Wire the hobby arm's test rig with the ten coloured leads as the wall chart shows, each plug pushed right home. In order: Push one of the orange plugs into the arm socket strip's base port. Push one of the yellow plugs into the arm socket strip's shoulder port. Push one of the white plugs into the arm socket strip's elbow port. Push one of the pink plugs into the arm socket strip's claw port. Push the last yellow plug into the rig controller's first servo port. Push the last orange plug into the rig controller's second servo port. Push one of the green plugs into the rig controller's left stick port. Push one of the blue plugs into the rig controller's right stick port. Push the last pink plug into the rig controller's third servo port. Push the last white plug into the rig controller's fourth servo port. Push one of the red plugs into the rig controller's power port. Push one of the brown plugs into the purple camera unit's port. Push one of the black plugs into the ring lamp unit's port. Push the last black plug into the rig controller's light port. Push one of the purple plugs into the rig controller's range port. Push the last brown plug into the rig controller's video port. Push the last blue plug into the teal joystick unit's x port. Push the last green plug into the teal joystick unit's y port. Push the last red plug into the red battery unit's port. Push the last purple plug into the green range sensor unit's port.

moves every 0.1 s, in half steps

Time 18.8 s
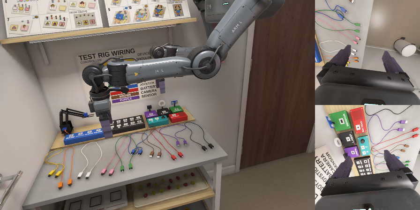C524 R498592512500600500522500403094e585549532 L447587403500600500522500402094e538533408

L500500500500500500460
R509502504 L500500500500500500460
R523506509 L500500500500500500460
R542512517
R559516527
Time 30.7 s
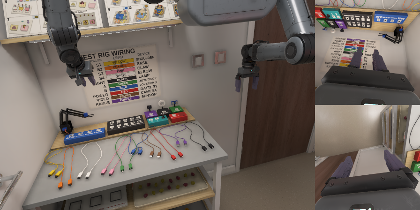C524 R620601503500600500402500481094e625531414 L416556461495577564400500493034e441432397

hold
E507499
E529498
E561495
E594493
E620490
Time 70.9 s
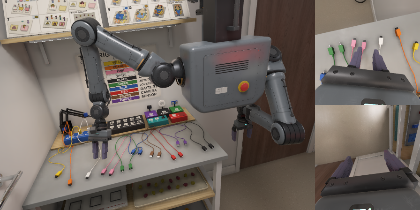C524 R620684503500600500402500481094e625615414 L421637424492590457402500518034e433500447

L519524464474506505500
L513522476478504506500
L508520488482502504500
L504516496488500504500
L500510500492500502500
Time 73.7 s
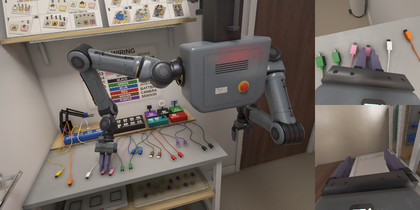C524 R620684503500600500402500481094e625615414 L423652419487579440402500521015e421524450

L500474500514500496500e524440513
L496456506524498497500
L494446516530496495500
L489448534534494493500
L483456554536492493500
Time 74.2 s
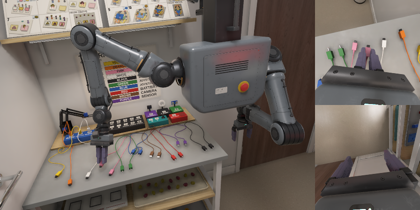C524 R620684503500600500402500481094e624615414 L422642421491589456402500519015e432502448

L476462567536490493500
L474466575536488493500
L472468577536488495500e529468465
L472470577536488497500
L472470577536488497500
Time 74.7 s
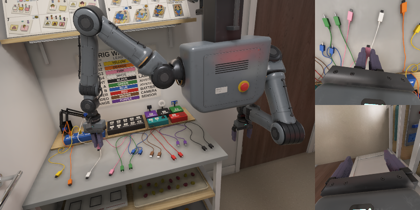C524 R620684503500600500402500481094e624615414 L415631443499600491400500507015e442490438

L474472577536488499500
L472474575536488499500
L474478575536488499500
L474482573536488501500
L476486571536488503500
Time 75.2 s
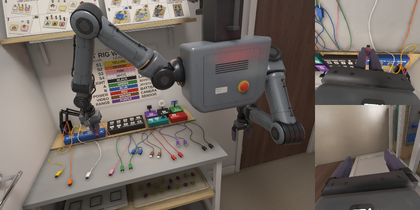C524 R620684503500600500402500481094e624615414 L408624464499597525400500496015e444492424

L476488569536490503500e491526464
L476492567536490503500
L477496565536490505500
L477498563536490505500
L479502564536490505500
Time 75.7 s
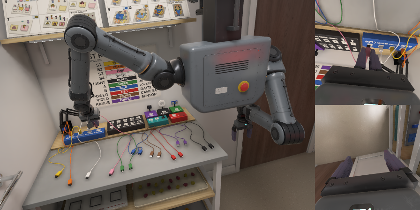C524 R620684503500600500402500481094e624615414 L401622483493583556401500486015e439502414

L479504562536490507500
L481514558534490507500
L483526550528490507500
L487538536520494504500
L494544520512498502500
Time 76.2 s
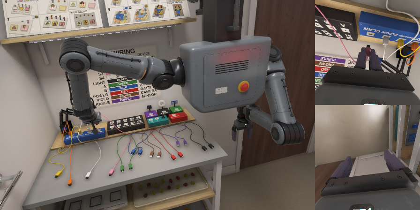C524 R620684503500600500402500481094e624615414 L396628497484564575402500479015e430519412

L498536506
L500522500
L500510500
L500504500
hold
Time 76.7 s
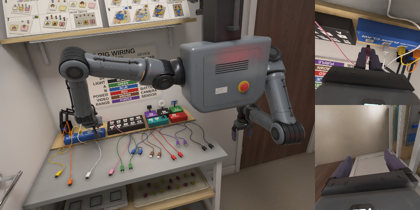C524 R620684503500600500402500481094e625615414 L396634498483562577402500478015e427524413

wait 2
L500502500
L500506500
L500510500
L498510500
L498510500
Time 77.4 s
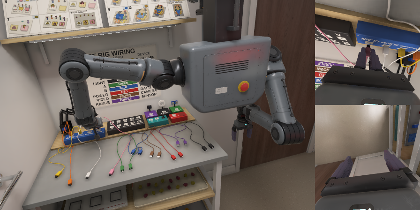C524 R620684503500600500402500481094e624615414 L396635498483562577402500478015e427526414

L500512500
L502512500
L502510500
L500512500
L500516500
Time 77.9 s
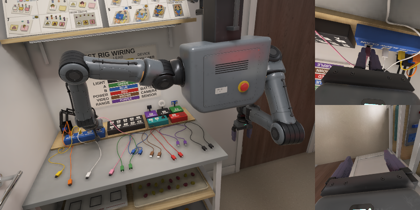C524 R619684503500600500402500481094e625615414 L396637498483561577402500478015e426527415

L502518500
L502520500498498500500
hold
L502506500
L502502500
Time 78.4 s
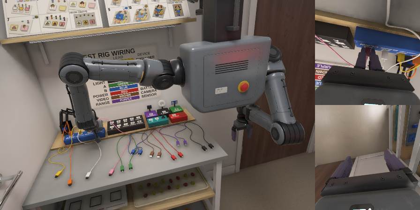C524 R619684503500600500402500481094e625615414 L396639498482561577402500478015e425529415

hold
hold
L502502500498500500513
hold
hold
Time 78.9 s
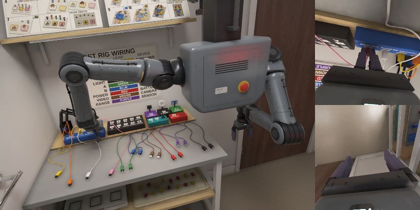C524 R619684503500600500402500481094e624615414 L396639498482562576403500477020e425528415

hold
hold
hold
L500494498
L502480490
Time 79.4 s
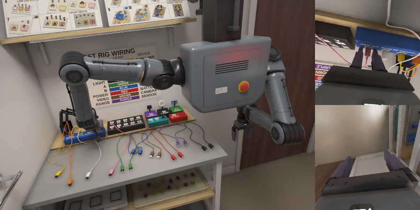C524 R620684503500600500402500481094e624615414 L396638498482562576403500478028e425528415

L503464476498502498500
L499448458492504498500
L493444442482504496503
L485458438472506493500
L479474440466510493504
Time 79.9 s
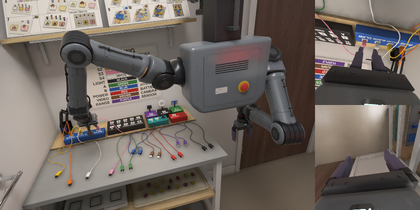C524 R620684503500600500402500481094e624615414 L394626484488574566402500482028e434512411

L475484443464512493500
L475488441462510495500
L475494439462510495500
L475498441464510495500e501470550
L475502441464510497500
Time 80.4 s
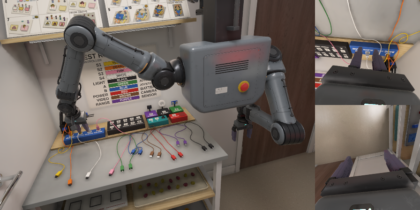C524 R620684503500600500402500481094e625615414 L387624468497593538400500492032e437501421

L473508439462510497500
L473512437462510497500
L475516437462510499503
L475520437462510501500
L475522437464510501500
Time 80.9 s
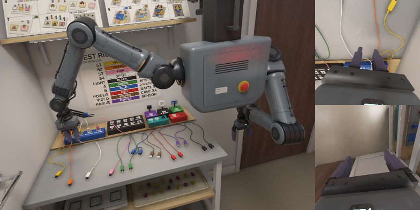C524 R620684503500600500402500481094e625615414 L380628450500600503400500501032e434500436

L473524435464512501500
L473524435462512501500
L473524435462510503500e479534562
L473524437464510505500e481538560
L475526437464510505500
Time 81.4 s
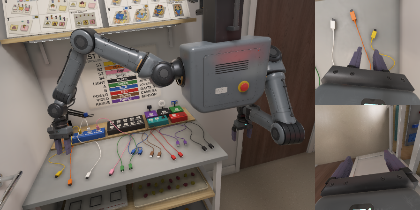C524 R620684503500600500402500481094e625615414 L373635433496595469401500512035e428508451

L475526439464510505500
L477526447466510505500
L483526458470508505500
L489524472474504505500
L494522484480502506500
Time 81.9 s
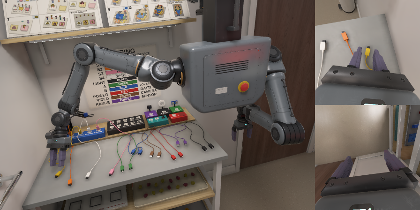C524 R620684503500600500402500481094e625615414 L368642421490582444402500518035e423523461

L498518494486502504500
L500512498492500502500
hold
hold
L500500502
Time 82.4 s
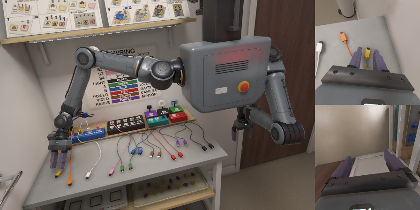C524 R620684503500600500402500481094e624615414 L368644420489579439402500518035e422527464

hold
hold
L500502500500502500500
L498510500500506500500
L498522502500508500500
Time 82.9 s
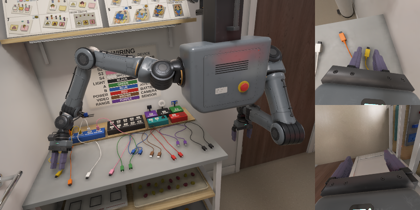C524 R620684503500600500402500481094e624615414 L368645421487579440402500521035e422528464

L498530502500508500500
L498532500500506500500e490524482
L498526500500504500500e489522474
L498516500e492514480
L500508500
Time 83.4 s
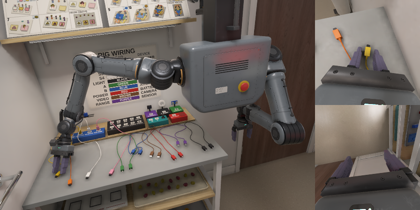C524 R620684503500600500402500481094e625615414 L367652421485579440403500525035e420533460

hold
hold
L500502500500500500465
hold
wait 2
L500502500
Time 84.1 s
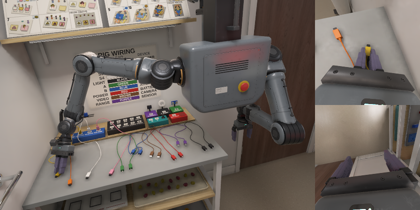C524 R620684503500600500402500481094e625615414 L367652421484579440403500525015e420533460

hold
hold
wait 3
L500488500506500498500
L500474502514500496500
L502456508524498495500
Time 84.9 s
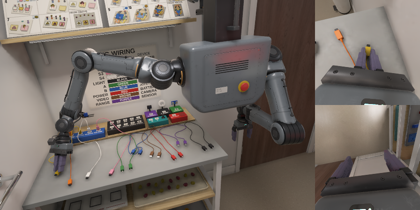C524 R620684503500600500402500481094e624615414 L368648421486583446403500525015e420529458

L508446518530496493500
L521448542534494491500
L533456565536490491500
L540462583536488491500e529440473
L544466593534488493500
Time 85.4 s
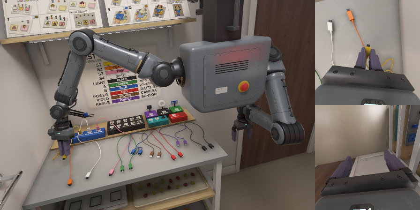C524 R620684503500600500402500481094e624615414 L375635437495597475402500517015e427509449

L544468597534486495500
L544468597536486495500
L544470597536486495500
L544472597536486495500
L544474595536488497500e517484454
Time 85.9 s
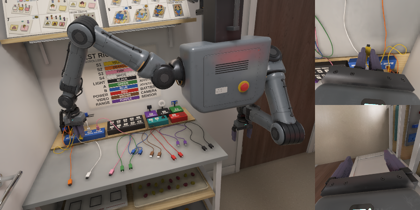C524 R620684503500600500402500481094e624615414 L387627464500600508400500504015e434500437

L544478593536488499500e515490456
L542482591536488499500
L540484589536488501500
L540488587536488501500
L538492583536488501500
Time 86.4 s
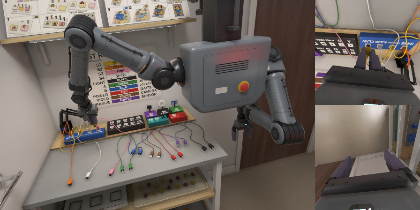C524 R620684503500600500402500481094e624615414 L399623488497591541400500492015e436500424

L538494581536488503500
L536498581536488505500e485532478
L536502579536490505500e478540486
L536504577536490507500e474550489
L532512571534490507500e468562499
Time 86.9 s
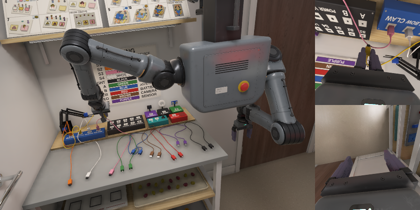C524 R620684503500600500402500481094e625615414 L408623508488574566401500483015e431511418

L529524563530490505500
L519536542520494504500
L511544524512498504500
L504536508
L502524500
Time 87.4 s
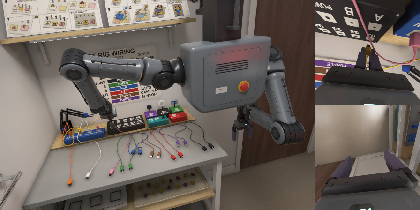C524 R620684503500600500402500481094e625615414 L413632519483562577402500478015e424526422

L500510500
L500504500
hold
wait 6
L498502500
L498506500
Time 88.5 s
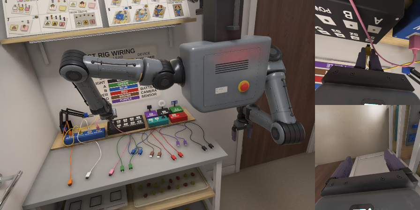C524 R620684503500600500402500481094e625614414 L412633519483562577402500478015e423528422

L500510500
L500512500
L500512500
L500512500
L500510500
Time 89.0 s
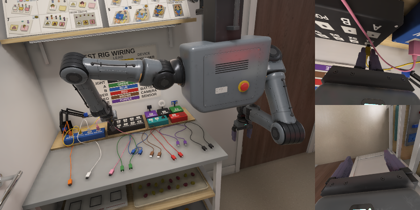C524 R620684503500600500402500481094e625614414 L412636519483562577402500478015e422530423

L500510500
L500512500
L500516500
L500518500
L502520500
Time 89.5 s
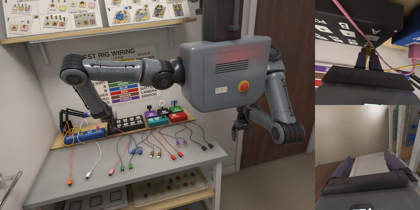C524 R619684503500600500402500481094e625614414 L412638519483561577402500479015e422532424

hold
L502508500498498498500
L502504500
L502502500
hold
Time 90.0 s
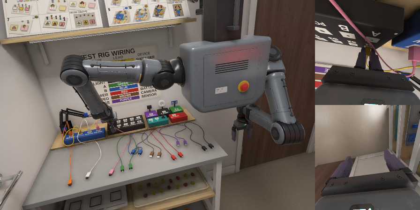C524 R620684503500600500402500481094e625615414 L412638519482561577403500478015e421532424

hold
L502502500498500500513
hold
hold
hold
hold
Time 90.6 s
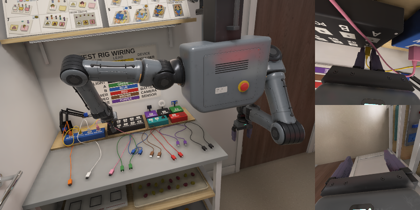C524 R620684503500600500402500481094e625615414 L412639519482562577403500478019e421532424

hold
L498496498
L500482490
L505464476
L501450454492500498500
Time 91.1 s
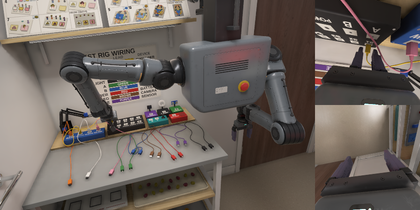C524 R620684503500600500402500481094e625614414 L413635516482562576403500478028e423527422

L495446434484500496503
L488458420474498493500
L482474414466498491504
L480484412464498491500
L478488411464498491505
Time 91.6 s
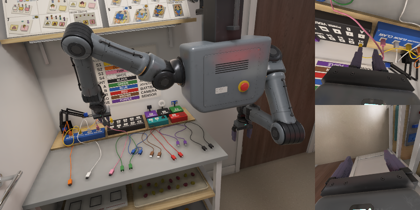C524 R620684503500600500402500481094e625615414 L410625497485578561403500476031e436504418

L476492409462498491500
L476496409462496491500e527454531
L478504409462496489500
L476508407462498489500
L476512405464498489500
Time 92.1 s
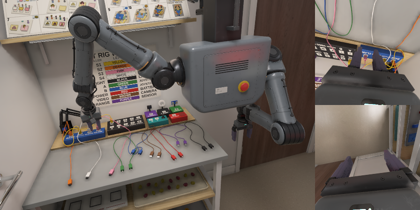C524 R620684503500600500402500481094e625615414 L403624469493596527404500473033e442493425

L476516405464498489500
L476520403462496489500e483504548
L476522403462496489500e479512550
L476524403464498489500e473522545
L476524403464498489500e469530543
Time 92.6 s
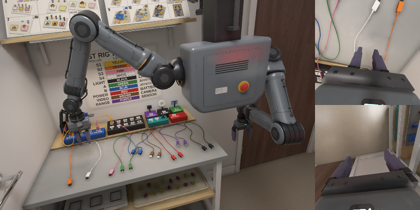C524 R620684503500600500402500481094e624615414 L397629446502600496404501471033e437496436

L478526403464498489500e465538543
L478526405464498489500
L476526403464496489500
L476526407464496491500
L482526422466498491500
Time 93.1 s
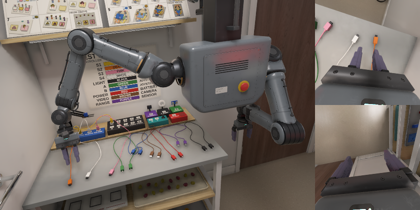C524 R620684503500600500402500481094e625615414 L390637416514591461405500468033e427510446

L487526440470500491500
L491524460476500491500
L494522478482500494500
L496516492486500498500
L498510500492500498500
